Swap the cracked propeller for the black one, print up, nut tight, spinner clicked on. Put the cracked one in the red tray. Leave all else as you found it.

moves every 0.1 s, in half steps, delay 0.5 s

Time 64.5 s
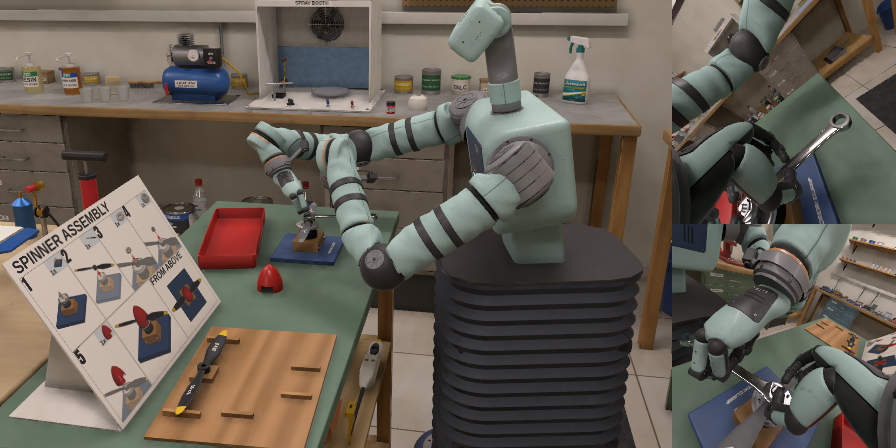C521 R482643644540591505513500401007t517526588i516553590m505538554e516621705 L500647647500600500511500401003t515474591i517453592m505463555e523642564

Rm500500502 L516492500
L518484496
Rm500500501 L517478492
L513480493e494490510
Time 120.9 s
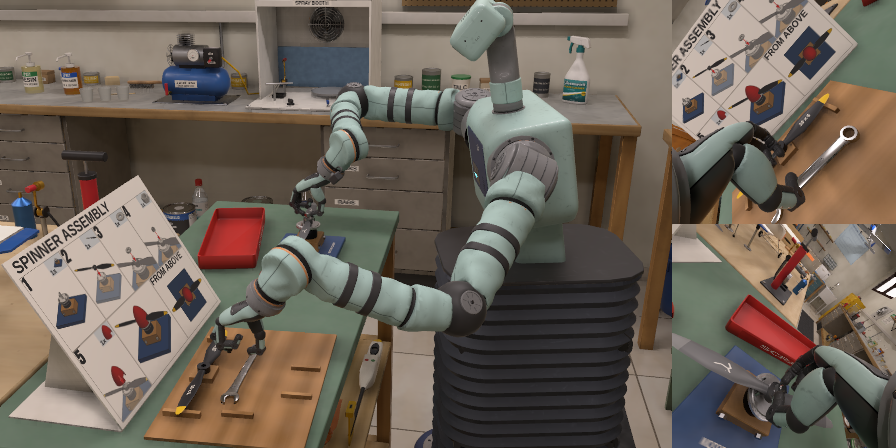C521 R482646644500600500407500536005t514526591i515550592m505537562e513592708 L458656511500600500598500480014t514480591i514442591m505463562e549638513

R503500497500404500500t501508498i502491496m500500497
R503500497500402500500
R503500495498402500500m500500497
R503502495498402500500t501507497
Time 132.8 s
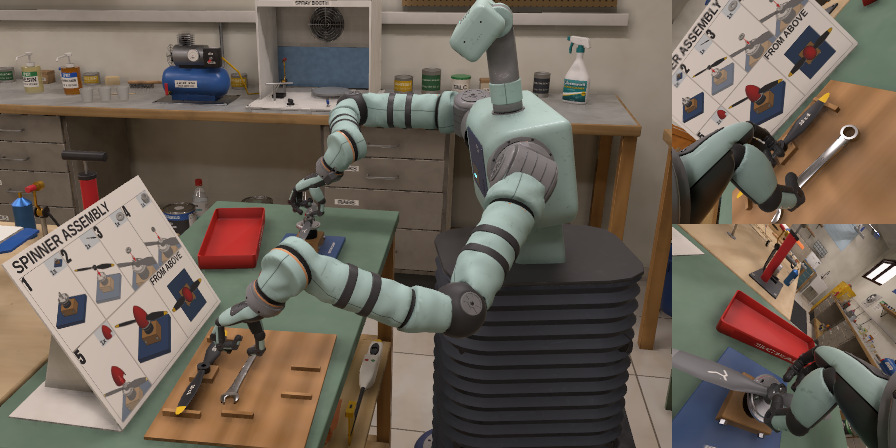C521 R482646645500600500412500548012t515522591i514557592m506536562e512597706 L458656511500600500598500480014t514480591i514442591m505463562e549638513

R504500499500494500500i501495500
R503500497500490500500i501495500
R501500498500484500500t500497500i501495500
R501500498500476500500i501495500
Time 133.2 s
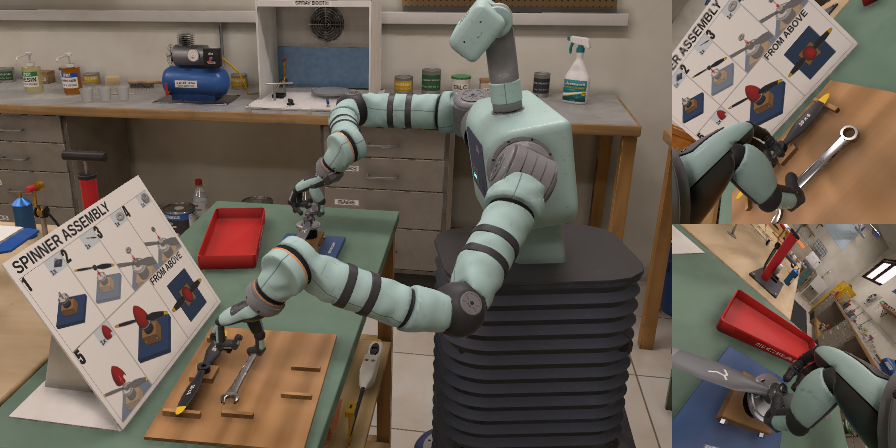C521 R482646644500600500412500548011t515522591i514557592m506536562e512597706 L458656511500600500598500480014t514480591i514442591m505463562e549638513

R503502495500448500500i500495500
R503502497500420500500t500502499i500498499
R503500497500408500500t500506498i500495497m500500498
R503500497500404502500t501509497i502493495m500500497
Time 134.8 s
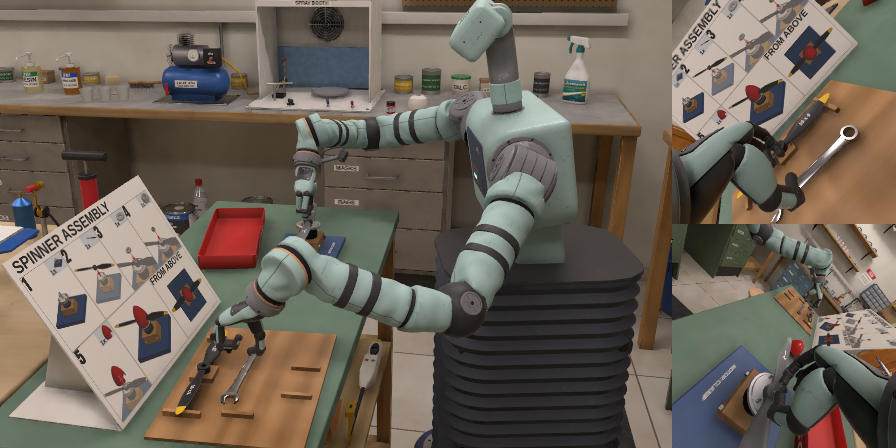C521 R482646644500600500492500400002t514527590i517548591m506536555e522619722 L458656511500600500598500480014t514480591i514442591m505463562e549638513

R502500500500498500500t502505498i500493497m500501499
Rt502503499i500495498
Ri500494497
Rt501505497i501493496
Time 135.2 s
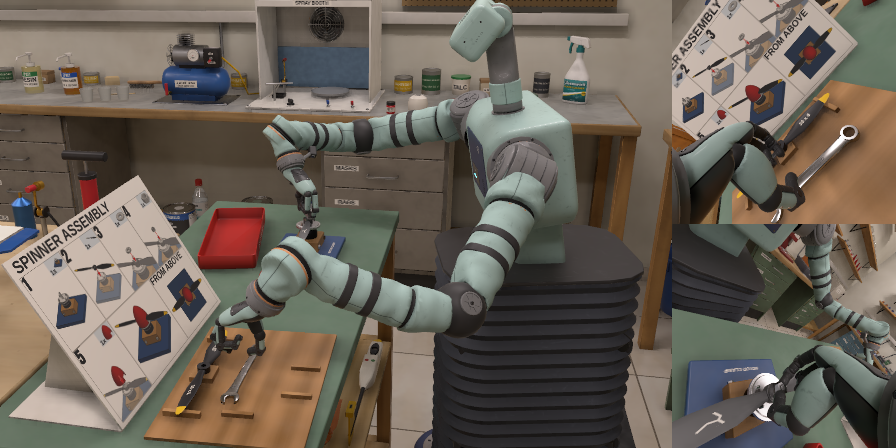C521 R482646643500600499556499417002t514527590i517548591m506536554e516616711 L458656511500600500598500480014t514480591i514442591m505463562e549638513

R504500499t500507497i501492496
Ri502491496
R502498500t500506498i501493497
R502496500t501503499i501495498
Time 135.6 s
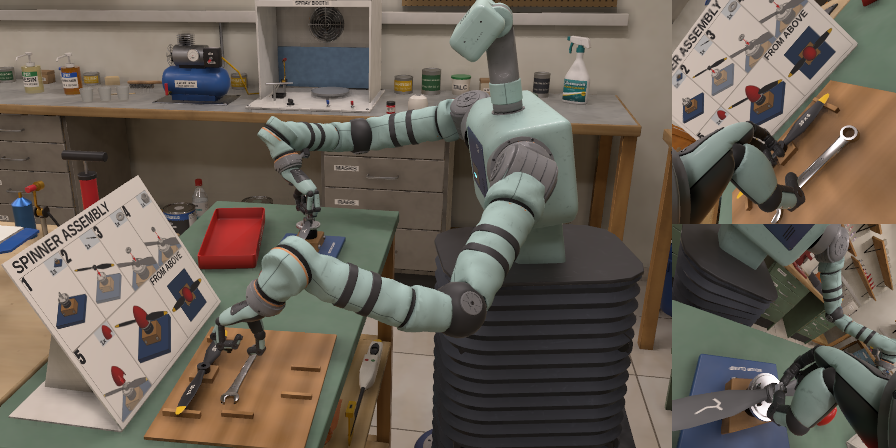C521 R482646643500600499559499419003t515527590i516548592m506538553e516615710 L458656511500600500598500480014t514480591i514442591m505463562e549638513

R502494500t501504499i500494497
R502494500t501505498i501493496
R502494500t501506497
R502490500t501507496i502492495
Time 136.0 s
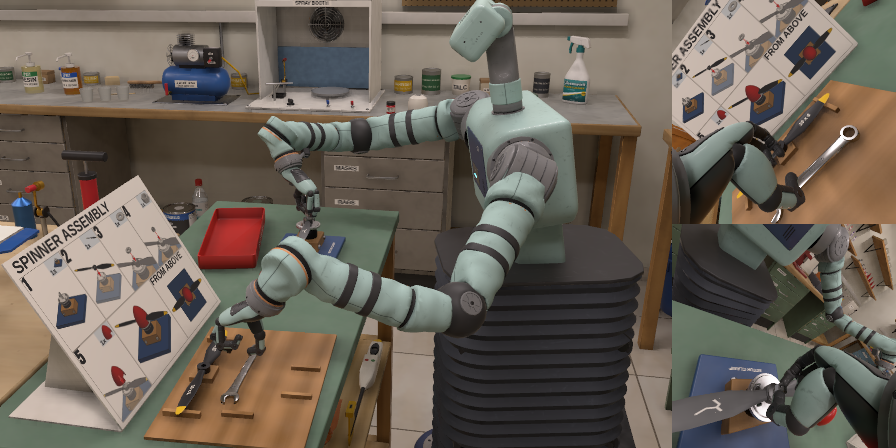C521 R482646643500600499559499419003t515527590i516548592m506538553e516615710 L458656511500600500598500480014t514480591i514442591m505463562e549638513

R503488497t501506497i501493496
R503488497t501503499i501496498
R503490497
R503492497m500500501
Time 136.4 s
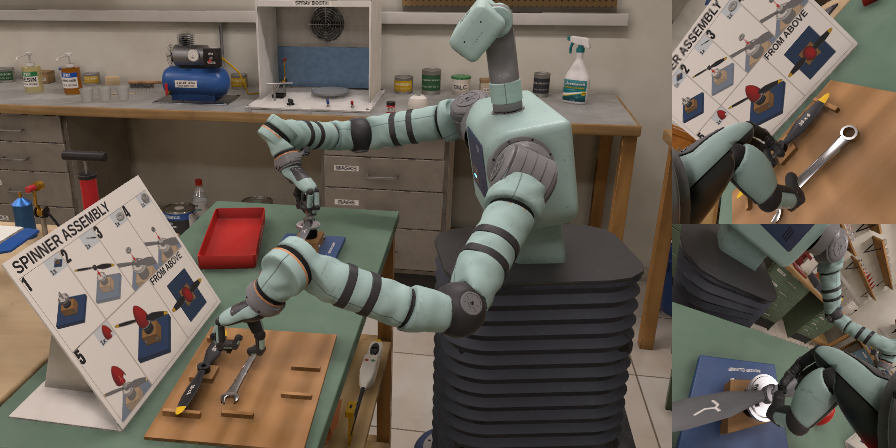C521 R482644643500600499559499419003t515527590i515548592m506538553e516614711 L458656511500600500598500480014t514480591i514442591m505463562e549638513

Rt500503499
hold
hold
hold
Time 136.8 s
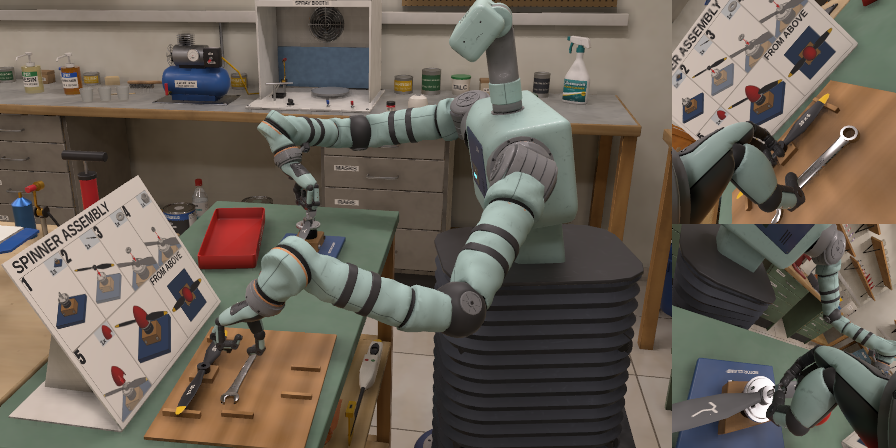C521 R482642643500600499558499419004t515526590i515547592m506538553e516613711 L458656511500600500598500480014t514480591i514442591m505463562e549638513

R502500501502504500500
R503500503502510500500
R506502507500520500500
R505502513500528500500
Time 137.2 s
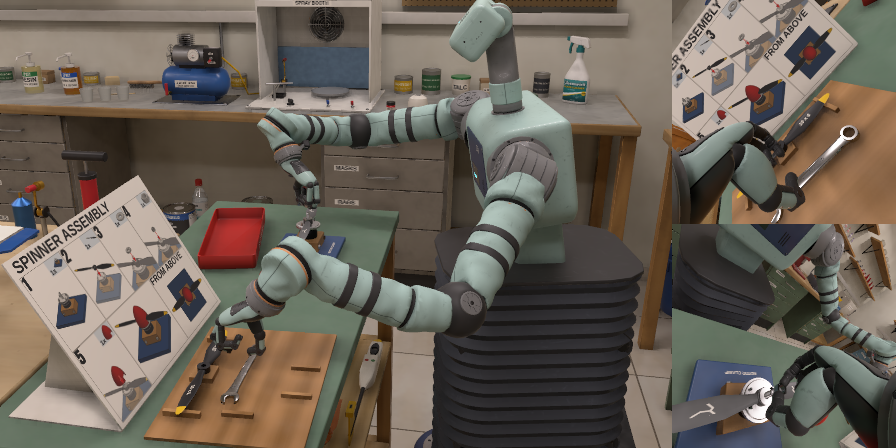C521 R482641643500600499559499419004t515526590i516547592m506538554e516612711 L458656511500600500598500480014t514480591i514442591m505463562e549638513

R506502517500534500500
R506502517500536500500t500505498
R506502517500534500500i501495498
R506498517500534500500t501506497i501494497m500500499
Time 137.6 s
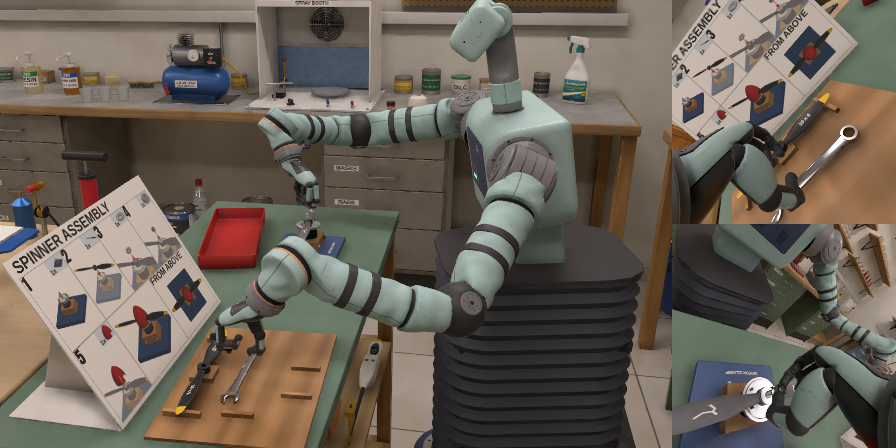C521 R482641644500600500554500416004t515526590i516547592m506538554e517613713 L458656511500600500598500480014t514480591i514442591m505463562e549638513

R506498519500534500500t501507497i501493496
R507498521500536500500t501508497i501492496
R507496521500536500500e526506533
R506496519500534500500
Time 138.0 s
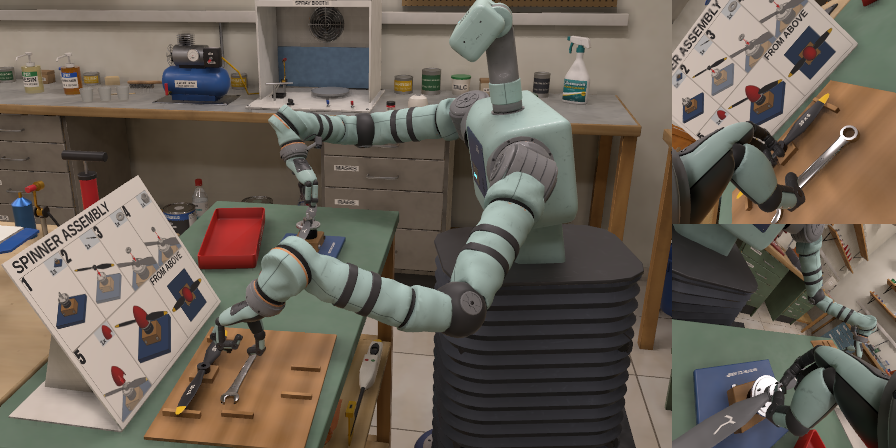C521 R483641648500600500530500405004t515526590i516547592m506538554e521614722 L458656511500600500598500480014t514480591i514442591m505463562e549638513

R506496519500534500500
R506496519500536500500
R506496519500536500500
R507498521500534500500
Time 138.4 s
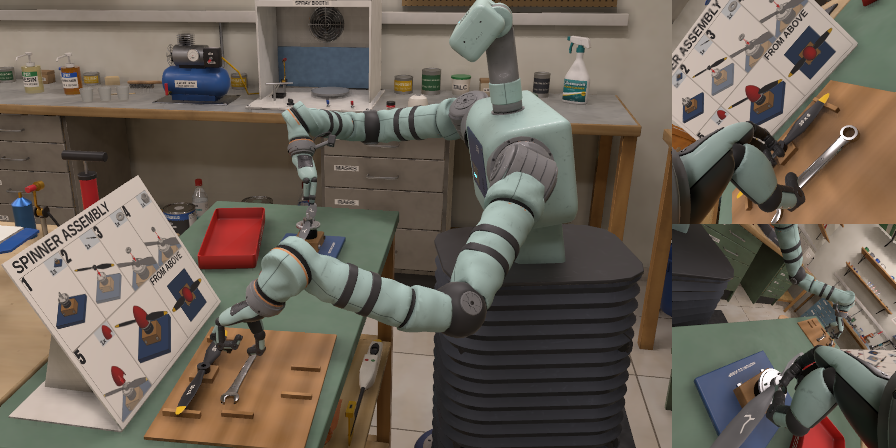C521 R484640653500600500503500400003t515527590i516547592m506538553e527614730 L458656511500600500598500480014t514480591i514442591m505463562e549638513

R507498521500534500500
R508496519500534500500
R508498519500534500500
R507500521502536500500
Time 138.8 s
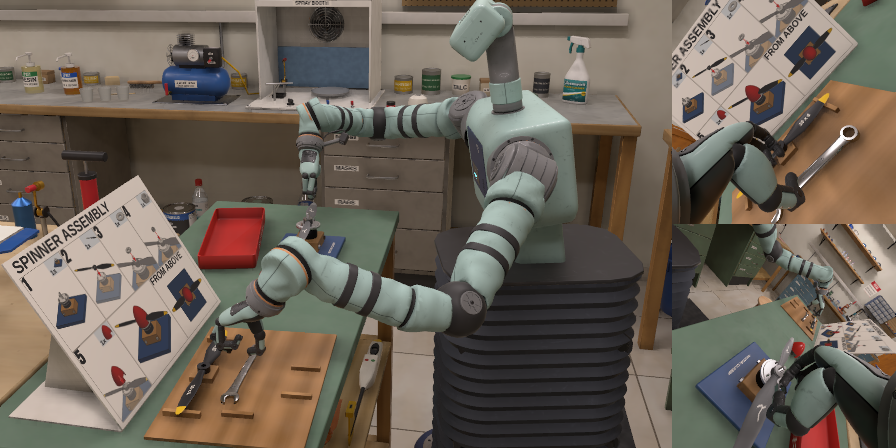C521 R485639658500600500476500403003t515527590i516547592m506538553e532612737 L458656511500600500598500480014t514480591i514442591m505463562e549638513

R507502523502536500500
R507502523500534500500
R507502523500534500500
R507504523500534500500t501506497i501494496
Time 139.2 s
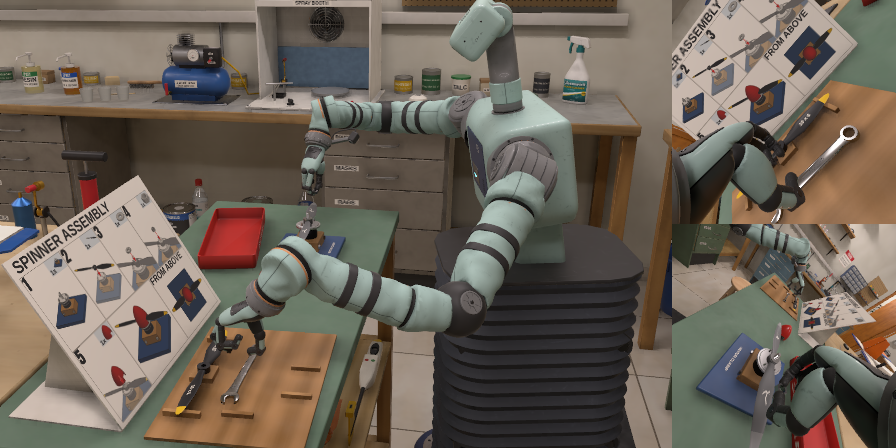C521 R486638663500600499451499413003t515527590i516547592m506538553e538609743 L458656511500600500598500480014t514480591i514442591m505463562e549638513

R507504523500534500500t502506498
R506502525502536500500t501503499i500497498
R508502525502536500500
R507504523500536500500m500500501
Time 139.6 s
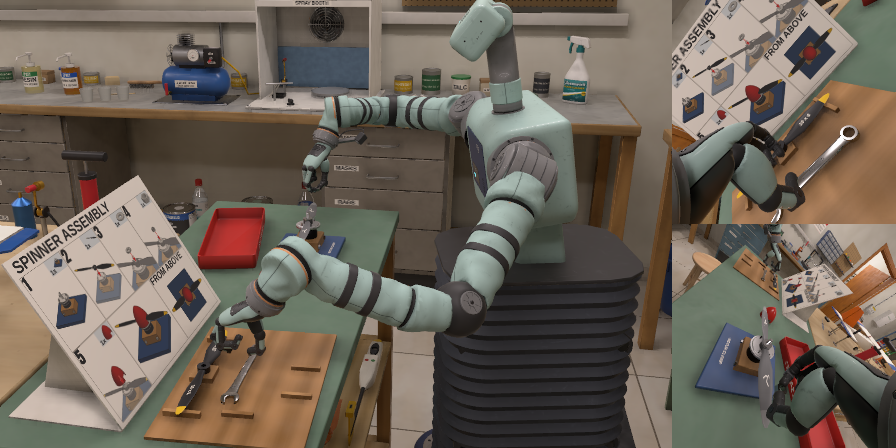C521 R487639669500600500429500430003t515527590i516547592m506538553e542605747 L458656511500600500598500480014t514480591i514442591m505463562e549638513

R507504523500534500500
R507506523502534500500
R507518523502536500500
R507532523500536500500
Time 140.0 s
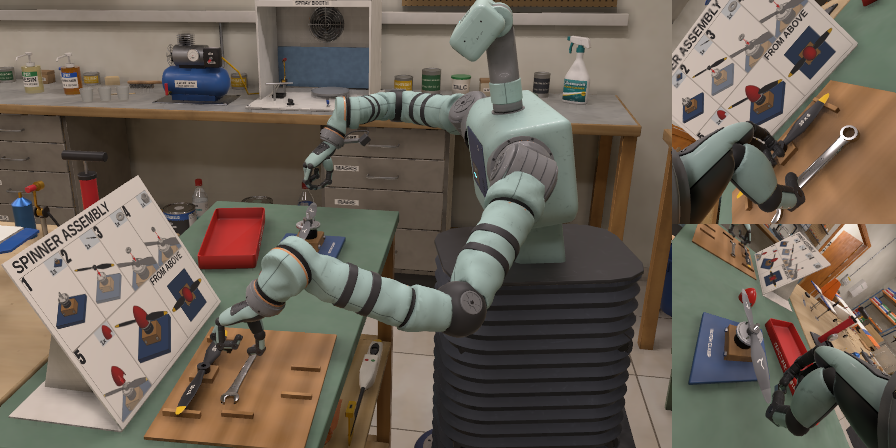C521 R488639675500600500412500452004t516526590i515547592m506538553e546602750 L458656511500600500598500480014t514480591i514442591m505463562e549638513

R507548521500534500500
R506564519502534500500
R506568519502534500500i501496498
R506562517500530502500t500505498i501495497
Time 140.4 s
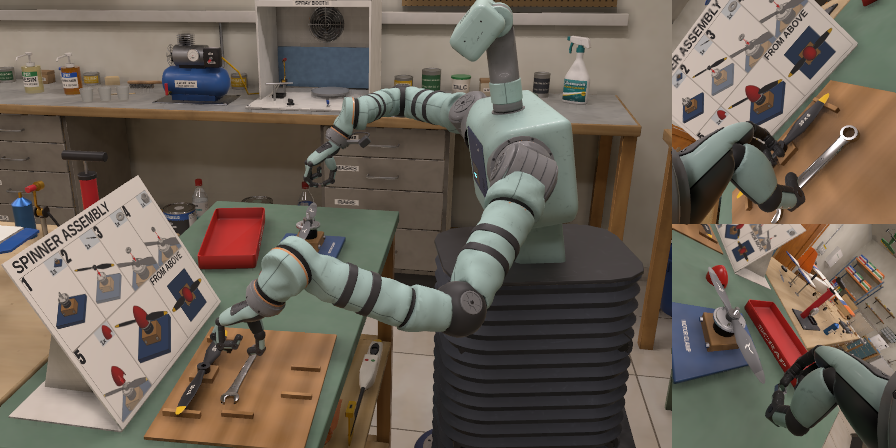C521 R489641681500600500403500477004t516526590i515548592m506538554e548601751 L458656511500600500598500480014t514480591i514442591m505463562e549638513

R507546511500522502500i501494497
R505528505502514500500i501495497m500500499
R502514501502508500500t500503499i500496498
hold
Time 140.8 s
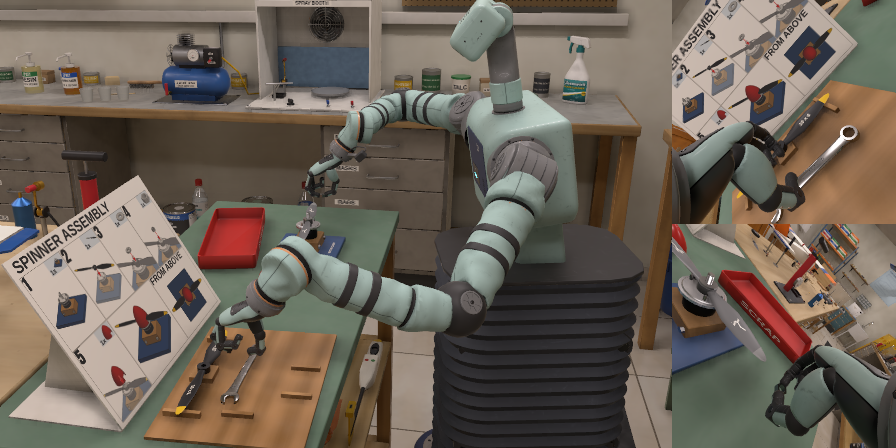C521 R490653686500600500400500504004t516526590i515548592m506538554e548607751 L458656511500600500598500480014t514480591i514442591m505463562e549638513

Rm500500501
Ri501496498
hold
R501506498
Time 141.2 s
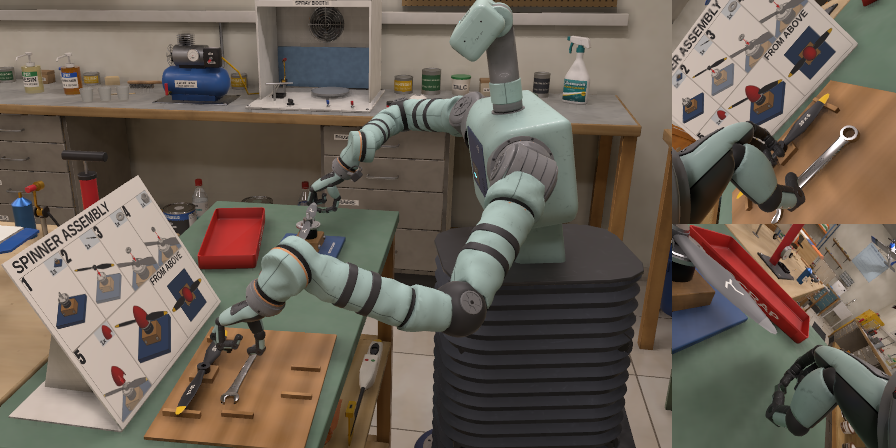C521 R490661689500600500402500519004t515526590i515547592m506538553e548611750 L458656511500600500598500480014t514480591i514442591m505463562e549638513

R501514498
R501522498
R502526500
R503522497
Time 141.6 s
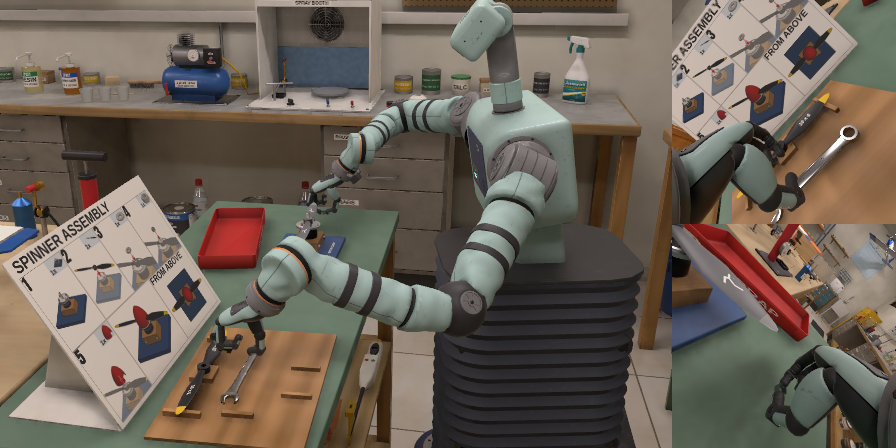C521 R490662689500600500402500520004t515526590i515547592m506538554e548611750 L458656511500600500598500480014t514480591i514442591m505463562e549638513

R503518497
R501514498
R501510498
R503506497
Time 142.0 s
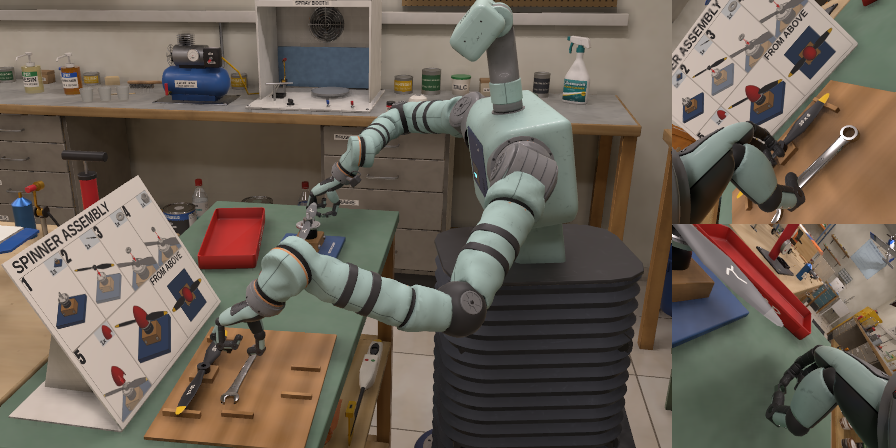C521 R490665689500600500402500520004t515526590i516547592m506538554e549614750 L458656511500600500598500480014t514480591i514442591m505463562e549638513

R503506497t500505498
Ri500495498m500500499
Rt501506498i501494498
R503506497t501507497
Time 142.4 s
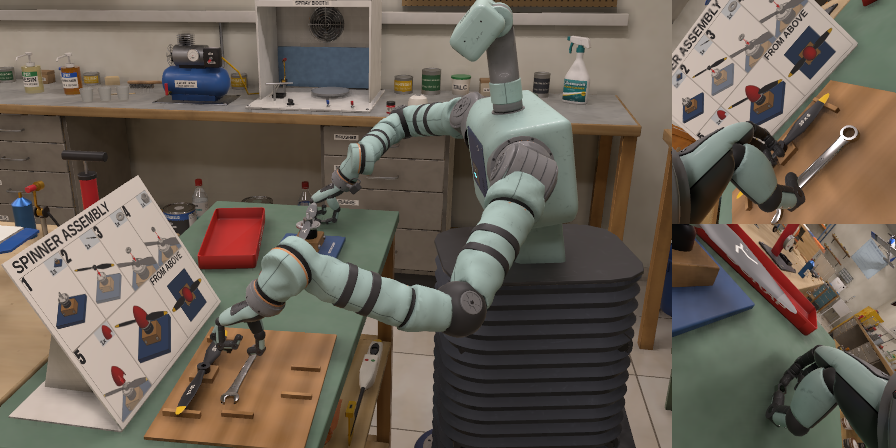C521 R490669689500600500402500520004t515526590i516547591m506538554e549616749 L458656511500600500598500480014t514480591i514442591m505463562e549638513

Rt500508497i501493497
Rt500506498i501494498
R503502497t500502499i500498499
R503500497t500499500i500501500
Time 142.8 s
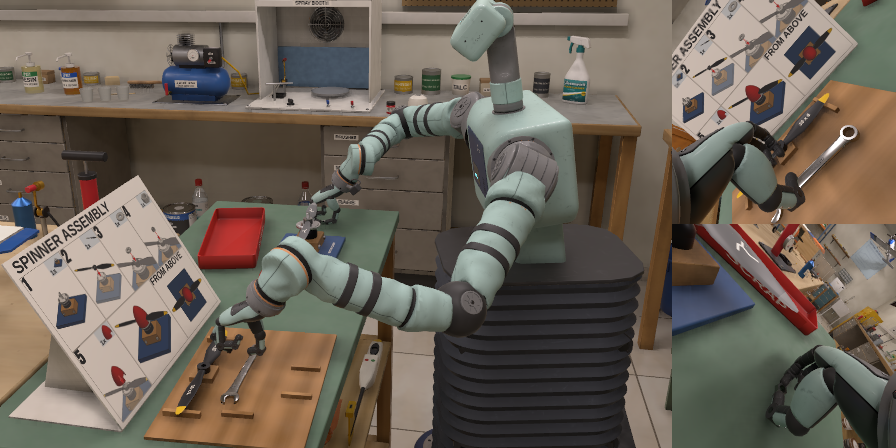C521 R490669689500600500402500520004t515526590i515547591m506538553e549616749 L458656511500600500598500480014t514480591i514442591m505463562e549638513

R503500497t500498500i500501500
Rt500497500i500502500
R501498498t500497500i500503500
R501494498t499494500i499508500m500500502
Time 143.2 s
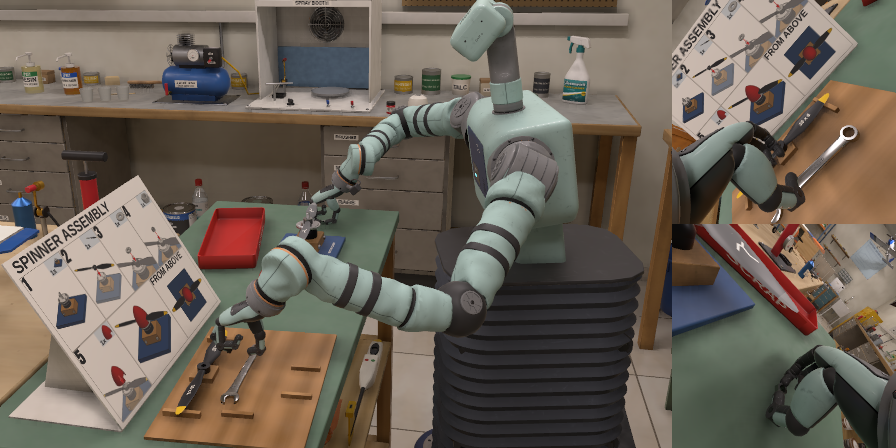C521 R490669689500600500402500520004t515526590i516547591m506538553e549616749 L458656511500600500598500480014t514480591i514442591m505463562e549638513

R503488497t499497500m500499505
R504484499t499500500m500500505
R503478503m500500505
R503476505m500500505
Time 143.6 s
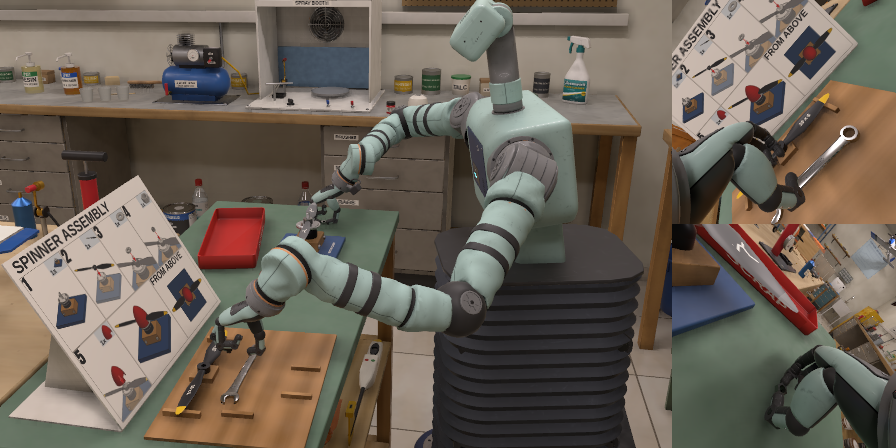C521 R490669689500600500402500520007t515524590i515549591m506538553e549616749 L458656511500600500598500480014t514480591i514442591m505463562e549638513

R505480503i500501500
R504486501
hold
hold
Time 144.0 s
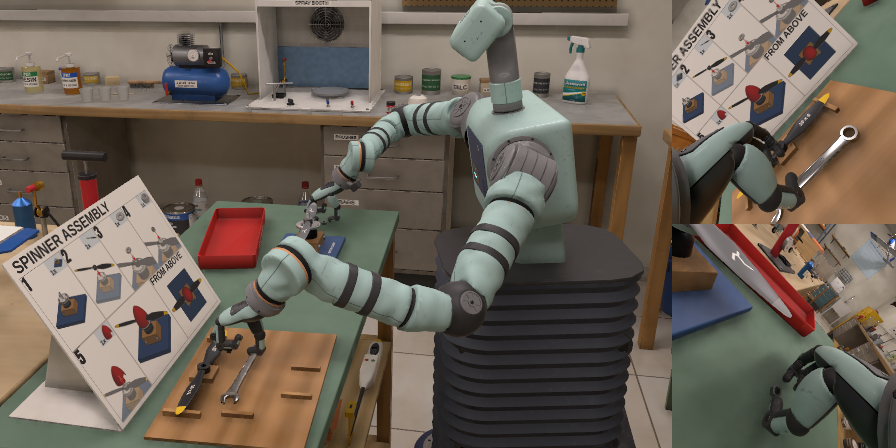C521 R490666690500600500402500520014t514521590i515556591m506537558e549613750 L458656511500600500598500480014t514480591i514442591m505463562e549638513

hold
hold
R501486494t499497500i499503500
R502468489t499496500i499504500
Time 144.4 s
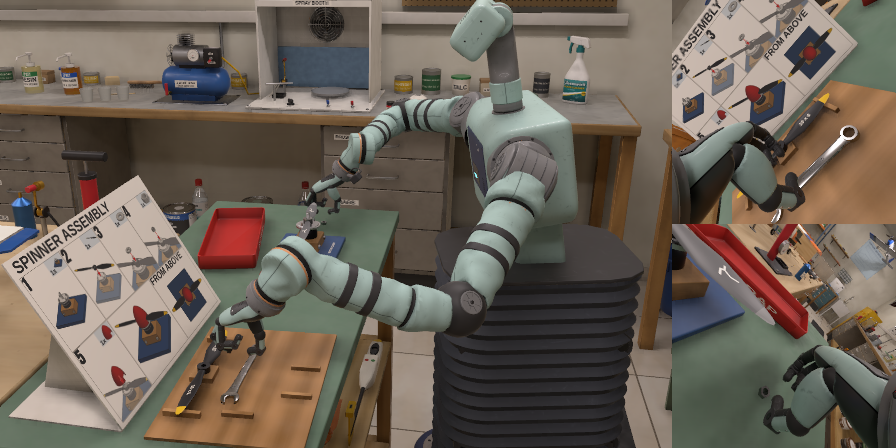C521 R490662691500600500402500520013t514522590i515557591m506537562e550611751 L458656511500600500598500480014t514480591i514442591m505463562e549638513

R500442482
R498422474
R497418460
R494426446
R489448427
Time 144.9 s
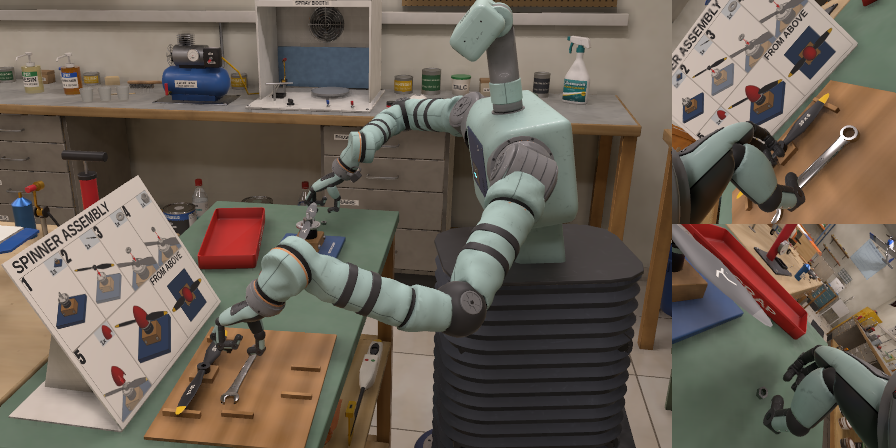C521 R490659690500600500402500520015t514520590i514559591m506537562e549609751 L458656511500600500598500480014t514480591i514442591m505463562e549638513

R487470409
R486488396
R486500394
R487510400
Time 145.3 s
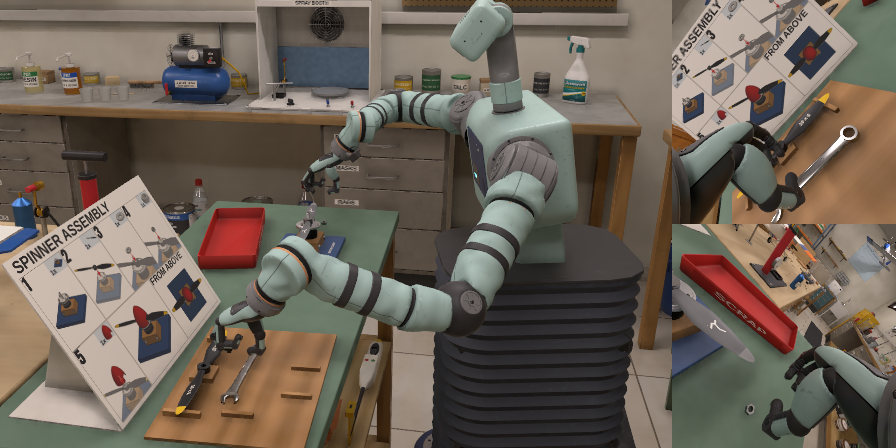C521 R489643684500600500402500520019t513518590i514561591m506537562e541601746 L458656511500600500598500480014t514480591i514442591m505463562e549638513

R489514410
R494514432e473526447
R497512460e487526472
R500508482
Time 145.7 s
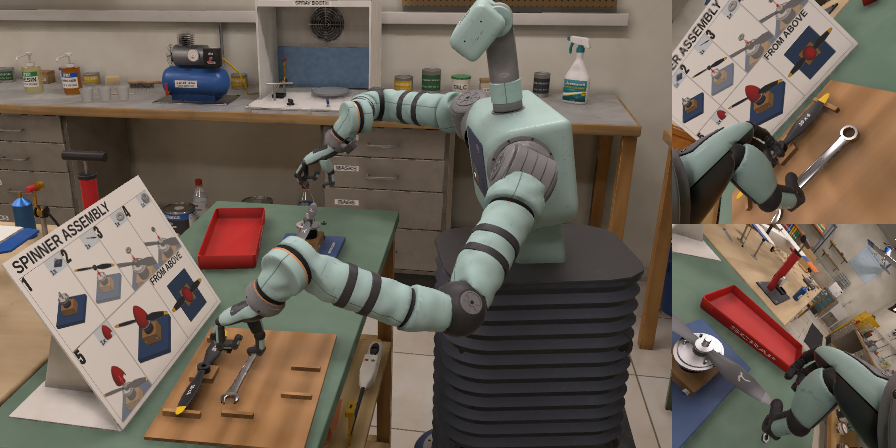C521 R485637664500600501402500520019t513518590i514561591m506537562e523599728 L458656511500600500598500480014t514480591i514442591m505463562e549638513

hold
hold
hold
R503506495
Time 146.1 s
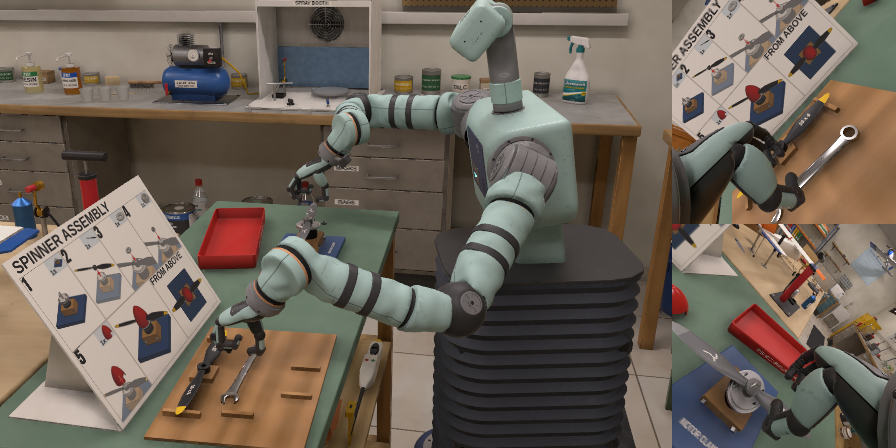C521 R483640647500600501402500520019t513518590i514561591m506537562e516601714 L458656511500600500598500480014t514480591i514442591m505463562e549638513

R503510493
R502518491
R502524491
R503522493
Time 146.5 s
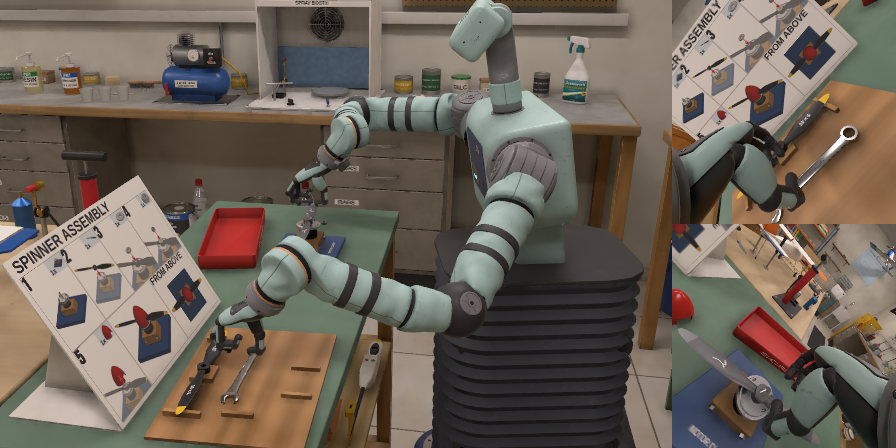C521 R482640646500600501402500520019t513518590i514561591m506537562e515602714 L458656511500600500598500480014t514480591i514442591m505463562e549639513

R503518493
R503514495
R503512497
R503508497
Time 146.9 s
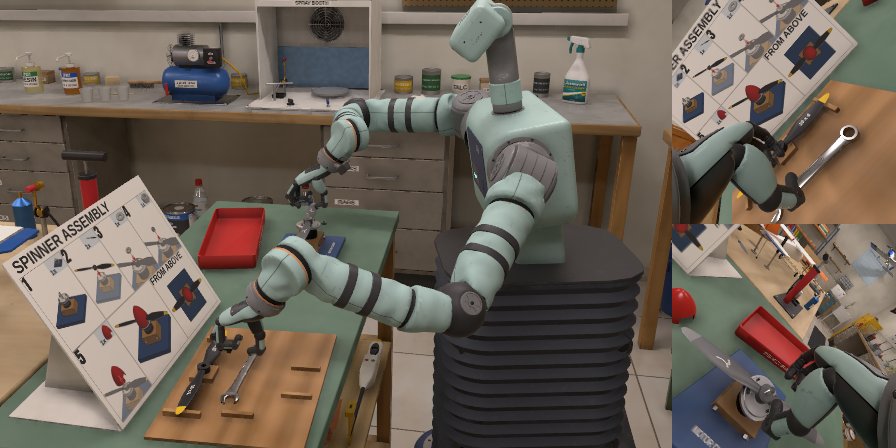C521 R482643645500600500402500520019t513518590i514561591m506537562e515604713 L458656511500600500598500480014t514480591i514442591m505463562e549639513

R503504497
hold
hold
Rt501502500i500497500
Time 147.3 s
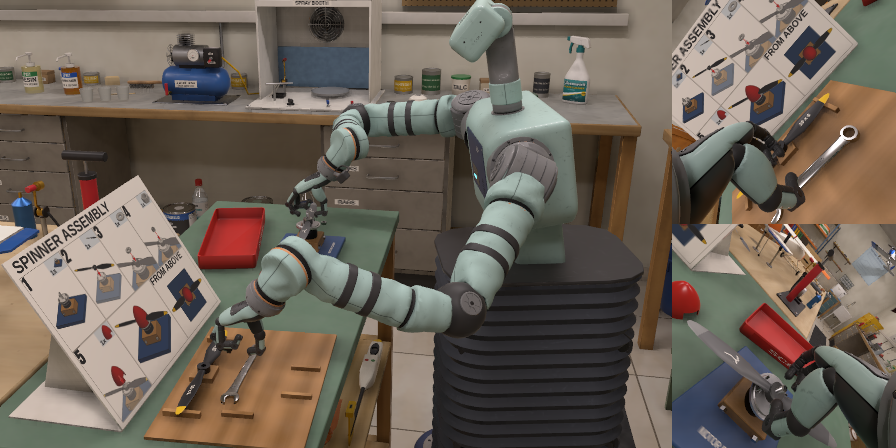C521 R482647644500600500402500520019t513518590i514561591m506537562e515607712 L458656511500600500598500480014t514480591i514442591m505463562e549639513

Rt501505500i500495500
R501500498i501495500
Ri501495500
Ri500495500
Rt500501500i500495500
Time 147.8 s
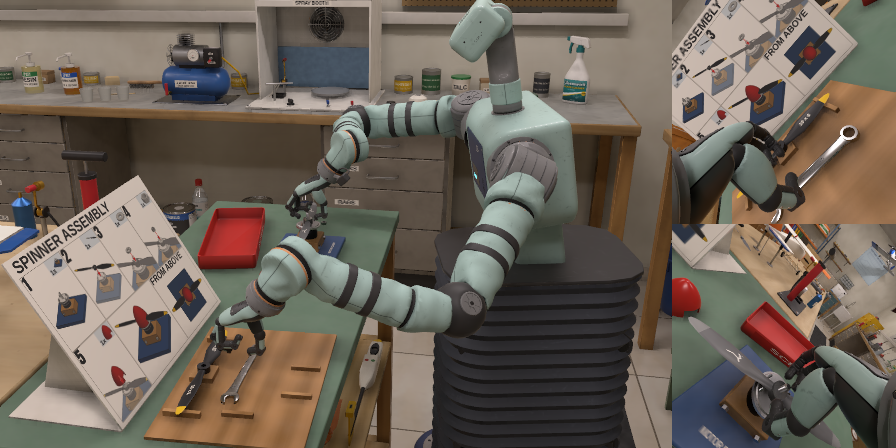C521 R482648644500600500402500520018t513518590i514561591m506537562e515607712 L458656511500600500598500480014t514480591i514442591m505463562e549639513

Rt500502500i500495500
Rt501503500i501495500
Rt500501499i500499499
Rt501504498i501496498m500500498
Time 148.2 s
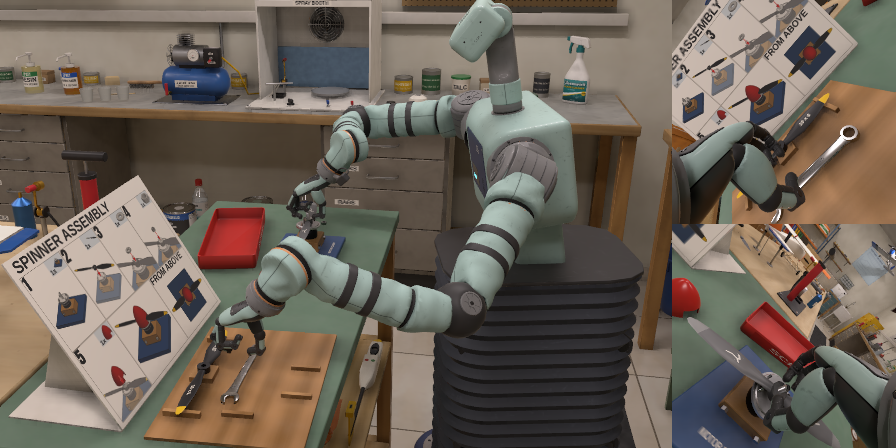C521 R482648644500600500402500520010t514523590i515554591m506537562e515607712 L458656511500600500598500480014t514480591i514442591m505463562e549639513

Rt501507497i501494496m500500497
hold
Rt500508497i501492497m500500497
hold
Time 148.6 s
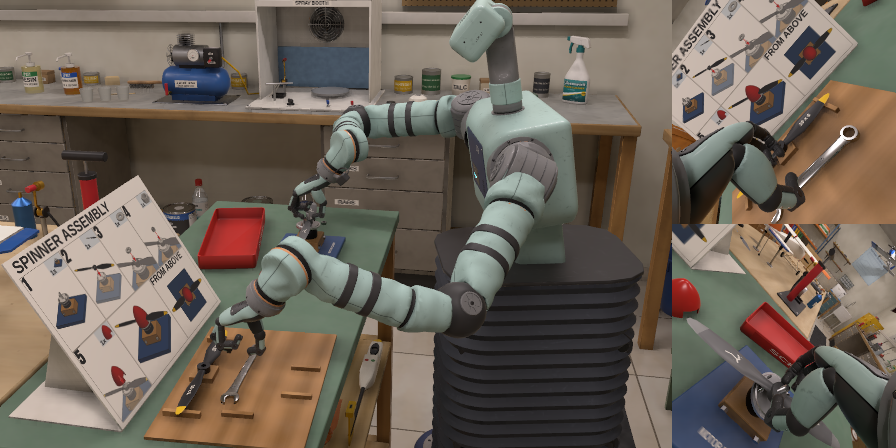C521 R482648644500600500402500520009t514523591i515551592m506537562e515607712 L458656511500600500598500480014t514480591i514442591m505463562e549639513

Rm500500497
hold
hold
Rt502508496m500500498
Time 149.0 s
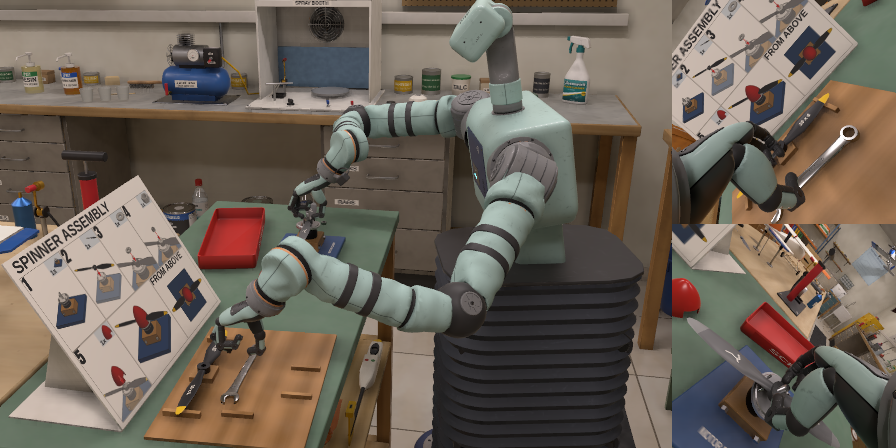C521 R482648644500600500402500520008t514524591i515552591m506537559e515607712 L458656511500600500598500480014t514480591i514442591m505463562e549639513

hold
hold
Rm500501498
R503500497
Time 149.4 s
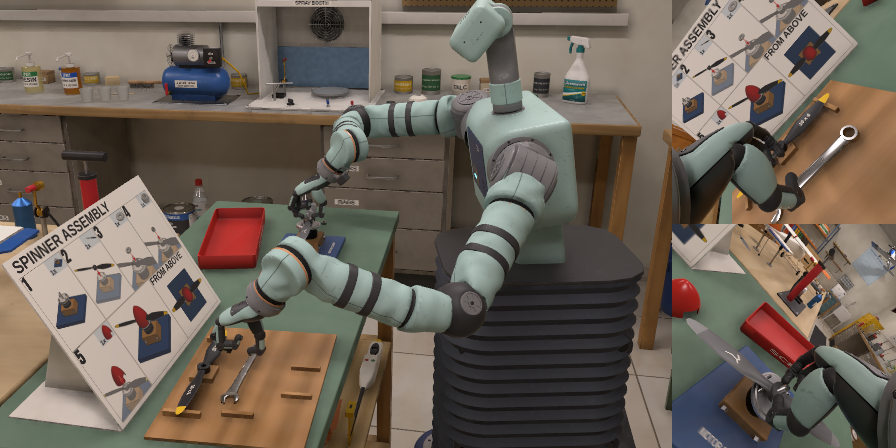C521 R482648644500600500402500520008t514524591i515552592m506537555e515607712 L458656511500600500598500480014t514480591i514442591m505463562e549639513

R503496497
R503492497
R503490497
R503490497
R503492497
R503492497
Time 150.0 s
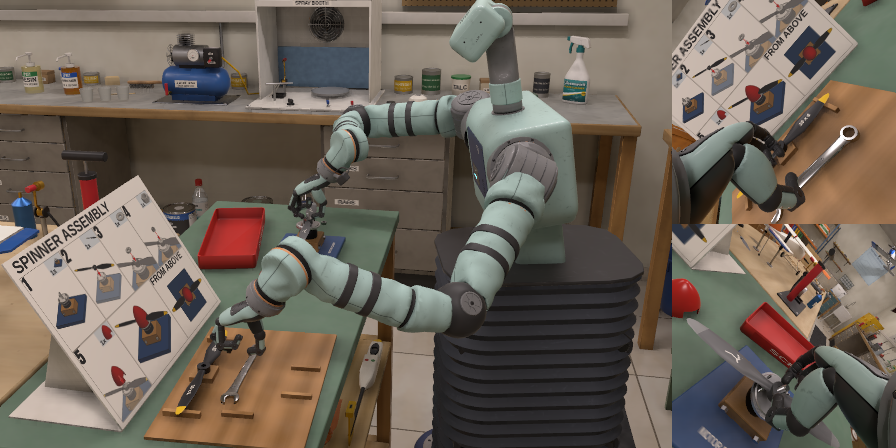C521 R482647644500600500402500520008t514524591i515552592m506538553e515607712 L458656511500600500598500480014t514480591i514442591m505463562e549639513

R501488498
R501486498
R503484497
R503486497
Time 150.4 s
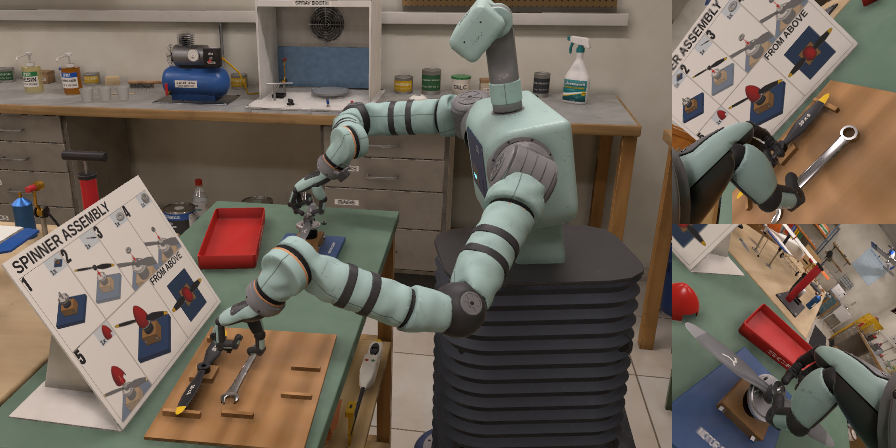C521 R482645644500600500402500520008t514524591i515552592m506538553e515605712 L458656511500600500598500480014t514480591i514442591m505463562e549639513

R503488497
R503492497
hold
hold
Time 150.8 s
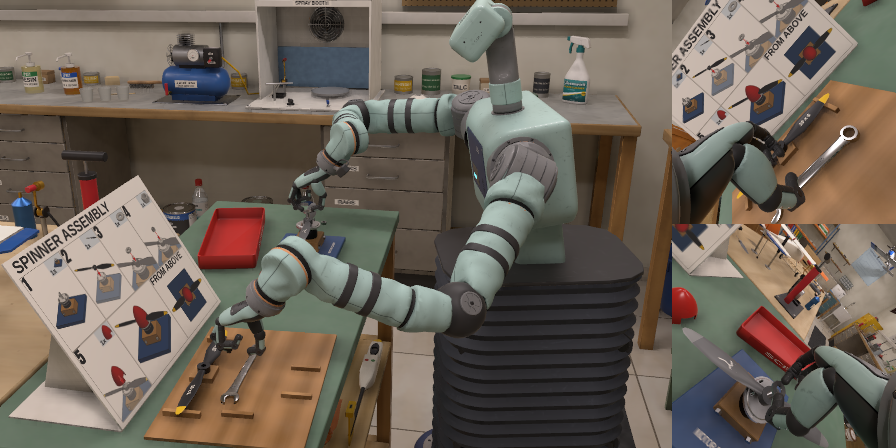C521 R482642644500600500402500520008t514524591i515552592m506538553e515603712 L458656511500600500598500480014t514480591i514442591m505463562e549639513

R502500508
R501498522
R499496541
R500496560e532518560
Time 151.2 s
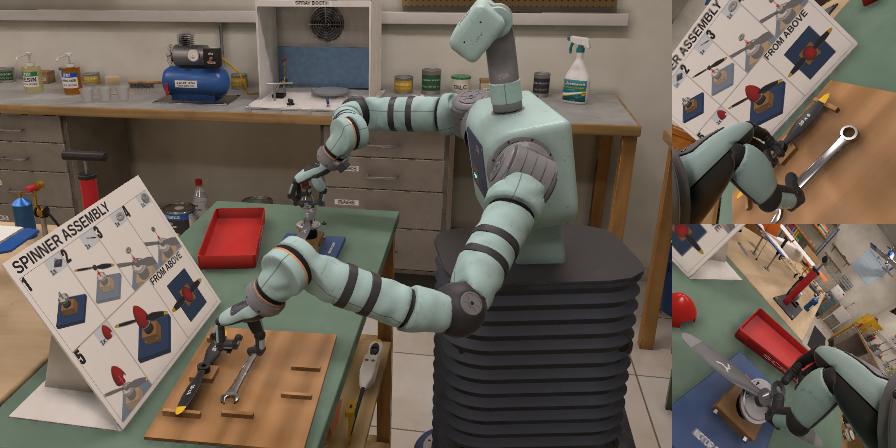C521 R482640644500600500402500520008t514524590i515552592m506538553e515601712 L458656511500600500598500480014t514480591i514442591m505463562e549639513

R500494570e540520567
R498494572e544512568
R496496573
R497498575
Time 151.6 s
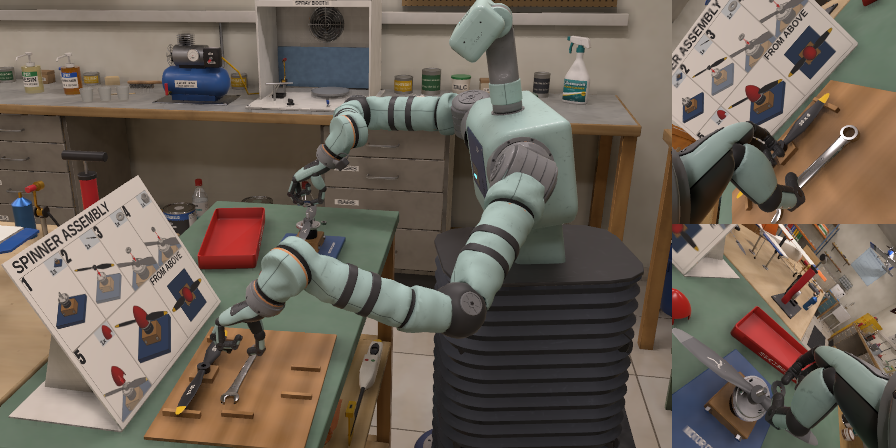C521 R481640650500600500402500520008t515524590i515552592m506538553e517601718 L458656511500600500598500480014t514480591i514442591m505463562e549639513

R499500574
R498502572
R496506573
R496510573
